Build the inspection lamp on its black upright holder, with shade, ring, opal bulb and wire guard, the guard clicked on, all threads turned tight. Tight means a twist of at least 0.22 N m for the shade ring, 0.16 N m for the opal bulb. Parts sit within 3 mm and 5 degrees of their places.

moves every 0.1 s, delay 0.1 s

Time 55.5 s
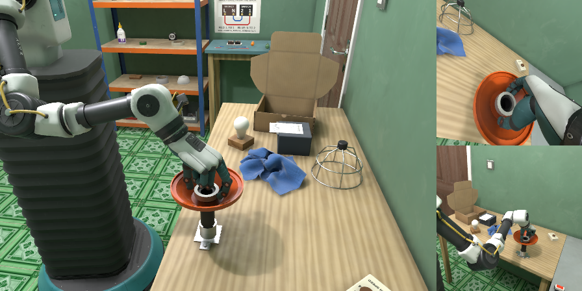C529 R491605392499600499600501492059t515510625i524583625m506584626r490540562l479539557e389565409

R501497501501456499500r500500502
R500498500501457499500r500500502
R500498500501457500500r500500502l500500501
R500497500500457500500
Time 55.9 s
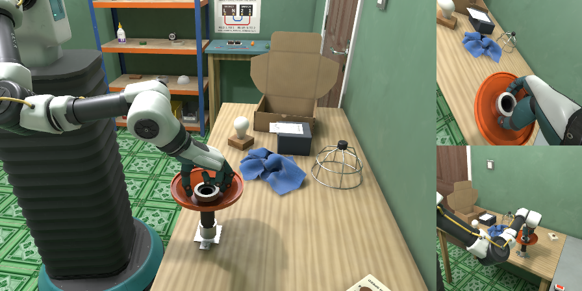C529 R491605392500600499589501545058t515510625i524583625m506584626r490540565l479539559e397557405

R500497502500462500500
R500497502500468500500t500502500i499498500m500497500
R499498502500479500500t500512500i499488500m500488500
R498499501500491500500m500487500
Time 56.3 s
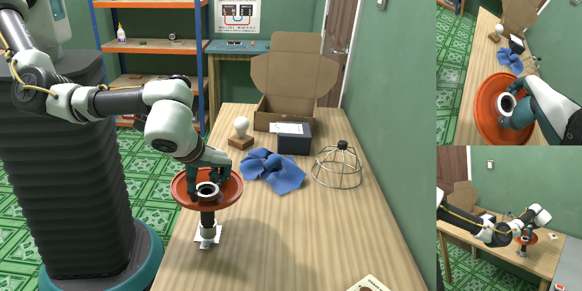C529 R491605392500600500554500584052t516513625i524580626m506580626r490540566l479539559e413550410

R497500500500509500500t499500500i500496500m500499499
R497500500499525500500t500507499i500499499m500498498r500500499l500500499
R497500499499535500500t501515498i499497499m500495498r500500497l501500497
R498499500500540500500t503518497i499493499m500492498
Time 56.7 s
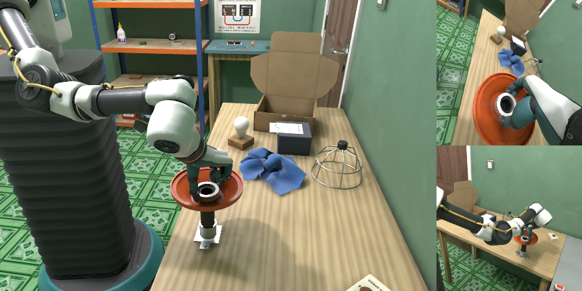C529 R491605392500600499570501571050t514514625i524579625m506579625r490540565l479539559e403555407

R498499501500543500500i499491499m500491498r500500497l501501497
R499499502500544499500t502517498i499489499m500488498r500500497l501500497
R499499502500544499500l500500498
R499499502500544499500r500500497l500500498
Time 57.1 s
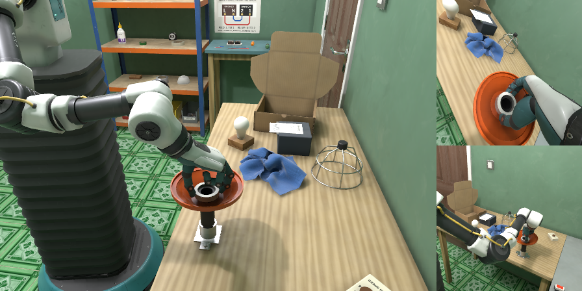C529 R491605392500600500598500519048t515516625i524579625m506579626r490540561l479539555e390562407

R498499502500546500500t502517497l500500498
R498499502500549500500r500501497l500501498
R499499502499552500500
R499499501499554500500
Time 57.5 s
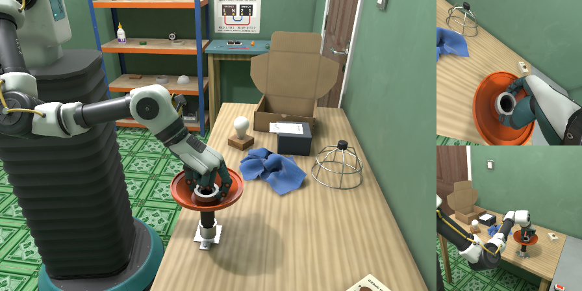C529 R491605392500600501584501445048t515515625i524579626m506579626r491541558l479540552e393571419

R499499501499555500500m500490497r499501499l500501499
R498499501499555500500
R498499501499555500500
R499499501499554500500r500501499l500501499
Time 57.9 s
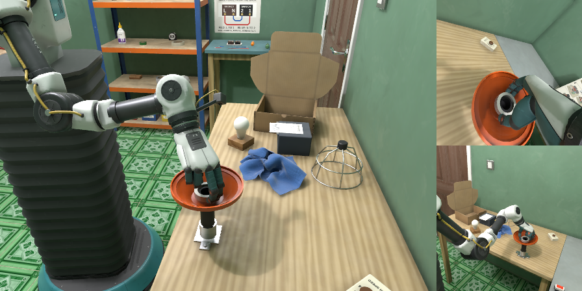C529 R491605392500600501530501405048t516515625i524579626m507578625r490542557l478541552e408571436

R499498502499546500500
R498498502499535500500t501517498i499492499m499492499
R498498501499521500500t501507499i499496499m500496499
R498497501t500499500i500501500m501500500r500499501l500499501
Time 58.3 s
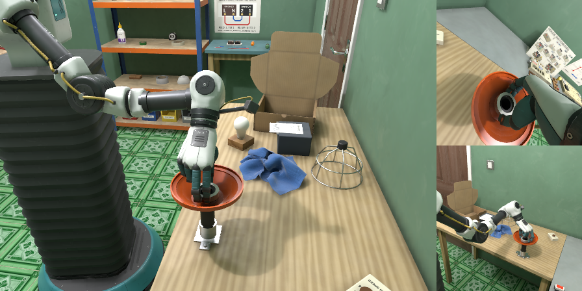C529 R491605392500600500470500404049t516515625i524579626m506578625r490542556l478542551e422563441

R498497501500487500500t500497500i500502500m500502500
R499497501500465500500t500496500i500504500m500504500
R499497501500451500500t500496500i500504500m500504500
R499497501500448500500r500500501
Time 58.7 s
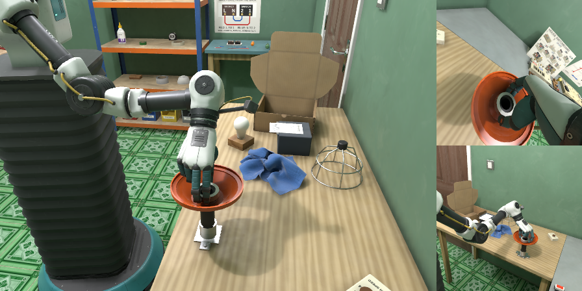C529 R491605392499600500499500400056t516511625i524582625m506581626r490541557l478541552e412570438

R499498500500447499500t500499500i500501500r500499502l501499504
R500498501500447499500t499500500r500499506l501499503
R500498501500445500500t499501500
R500498501500445500500r500500503l501498503
